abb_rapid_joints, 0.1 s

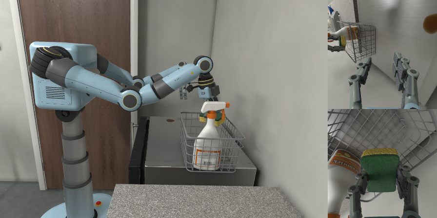R joints 65 0 60 0 -107 45, 694 -236 1053, 27 1 -96, 68 71 20, 51. L joints 57 11 60 62 -110 17, 621 162 1053, 0 -77 -64, 0 64 -77, 47. Torso joints 451. Camera 451 -1063 1340, 4 95 -30, 100 -3 4
T_ROB_R: MoveAbsJ [65.3,-0.4,59.9,0.1,-107.2,45.4], vmax, fine, tool0;
T_ROB_R: g_MoveTo 50.7;
T_ROB_L: MoveAbsJ [57.5,10.6,60.5,61.5,-110.3,17.4], vmax, fine, tool0;
T_ROB_L: g_MoveTo 46.5;
Set_torso [451.2];

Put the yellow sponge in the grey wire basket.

T_ROB_R: MoveAbsJ [66.0,-0.5,51.4,-0.2,-104.4,45.4], vmax, fine, tool0;
T_ROB_R: g_MoveTo 47.8;
